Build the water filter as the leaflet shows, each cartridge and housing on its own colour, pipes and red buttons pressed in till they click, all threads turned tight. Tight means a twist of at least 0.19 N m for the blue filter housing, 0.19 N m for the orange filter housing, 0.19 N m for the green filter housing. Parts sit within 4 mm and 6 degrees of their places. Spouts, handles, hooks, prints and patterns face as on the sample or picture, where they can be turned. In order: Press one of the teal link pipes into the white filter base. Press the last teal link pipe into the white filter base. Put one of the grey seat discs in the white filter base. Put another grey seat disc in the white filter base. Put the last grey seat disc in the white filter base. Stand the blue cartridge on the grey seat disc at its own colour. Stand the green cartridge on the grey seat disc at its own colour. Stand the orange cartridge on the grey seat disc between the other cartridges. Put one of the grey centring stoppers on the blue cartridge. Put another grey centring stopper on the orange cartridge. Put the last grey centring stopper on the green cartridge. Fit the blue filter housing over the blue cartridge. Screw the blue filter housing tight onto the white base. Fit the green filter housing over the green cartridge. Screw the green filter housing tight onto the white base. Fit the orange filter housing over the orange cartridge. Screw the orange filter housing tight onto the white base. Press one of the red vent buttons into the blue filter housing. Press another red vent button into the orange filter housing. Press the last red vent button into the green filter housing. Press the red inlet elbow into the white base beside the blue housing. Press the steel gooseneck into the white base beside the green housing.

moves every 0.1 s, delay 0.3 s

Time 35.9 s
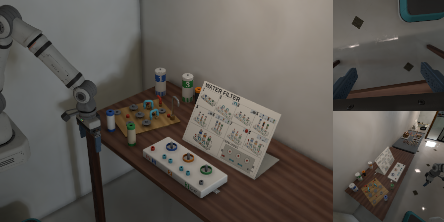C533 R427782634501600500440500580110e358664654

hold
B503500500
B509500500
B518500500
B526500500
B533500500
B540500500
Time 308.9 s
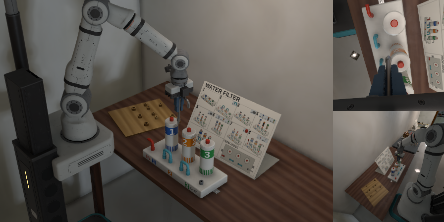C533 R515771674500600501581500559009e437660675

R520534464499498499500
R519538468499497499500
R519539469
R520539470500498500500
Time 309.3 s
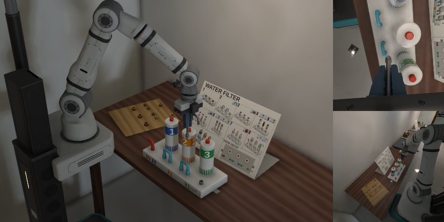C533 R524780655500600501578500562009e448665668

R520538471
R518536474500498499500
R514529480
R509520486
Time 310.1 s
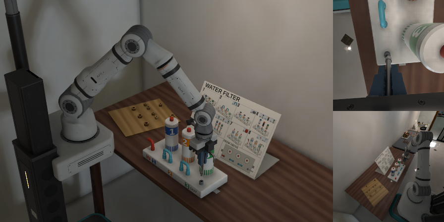C533 R537808634500600501575499566009e474683654

R499504499
R498509498
R498512498
R499512499
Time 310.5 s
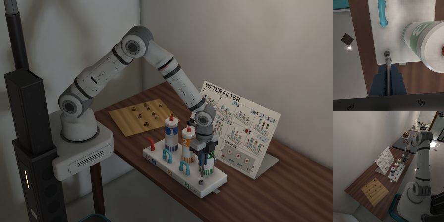C533 R537808634500600500575500566009e475684654

R500512500
R500511500
R500512501
R500510501
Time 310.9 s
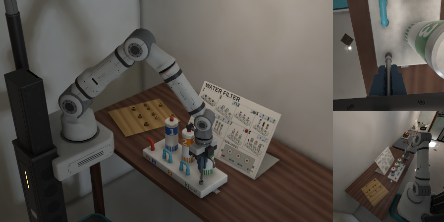C533 R537813633500600500575500566009e477686653

R500511501501499500500
R500513500
R500515500
R500515500
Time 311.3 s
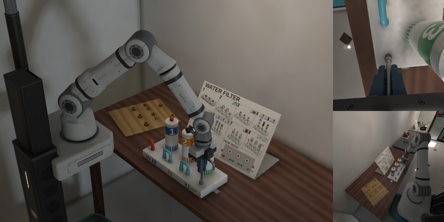C533 R537816633502600499575499566009e478687652

hold
hold
R500506500
R500498500
R500497500
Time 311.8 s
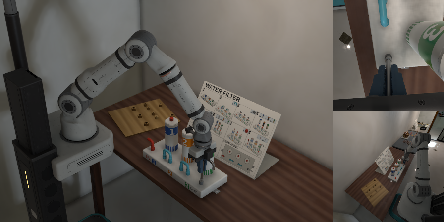C533 R537816633502600499575499566009e478688652

R500496500
hold
hold
R500496500501500501524
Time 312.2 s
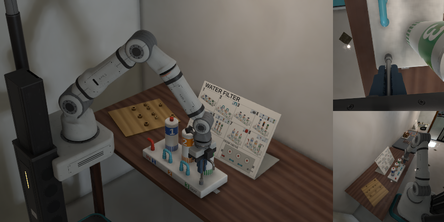C533 R537816633502600499575499566009e478687652

hold
hold
hold
hold
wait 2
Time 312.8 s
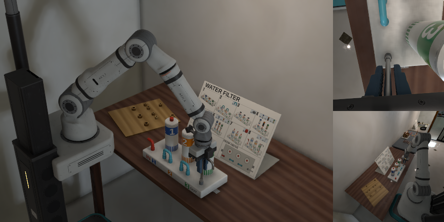C533 R537815633501600500575499566022e478687652

hold
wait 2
R500492500
R500483500
R500471500
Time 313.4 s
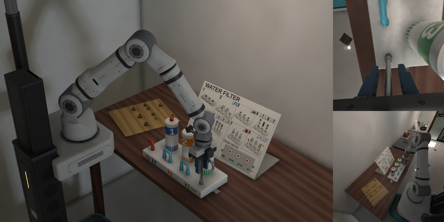C533 R537815633501600500575499566033e478687652

R500463500
R500457500
R501455498
R502456493
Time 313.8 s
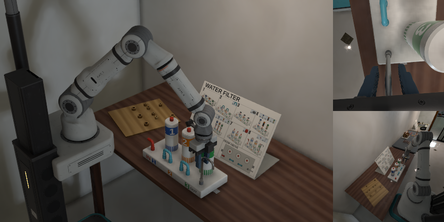C533 R537806633501600500575499566033e474683653

R502461487500500501500
R504469478
R506476471
R505484473
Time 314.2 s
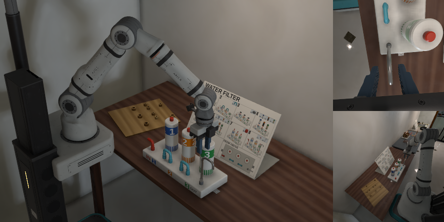C533 R537787631501600500575499566033e465676656

R504490481
R502495491
R501499497
hold
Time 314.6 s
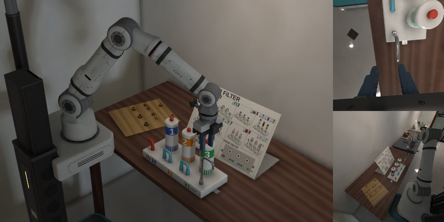C533 R539778620500600500575500566033e463675652

R500500500
hold
hold
hold
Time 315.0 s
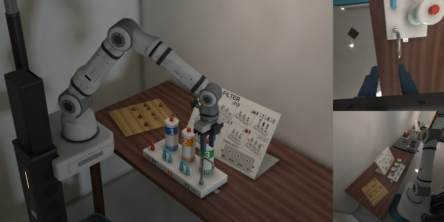C533 R539777619500600500575500566033e463675651

hold
hold
hold
hold
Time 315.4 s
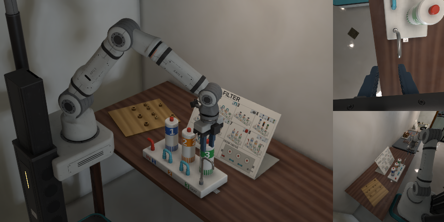C533 R539777619500600500575500566033e463675651

hold
hold
hold
hold
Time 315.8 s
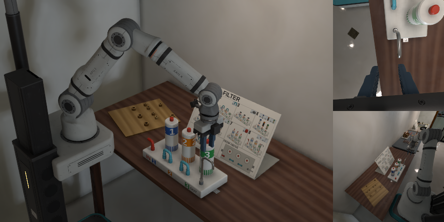C533 R539777619500600500575500566033e463675651

done
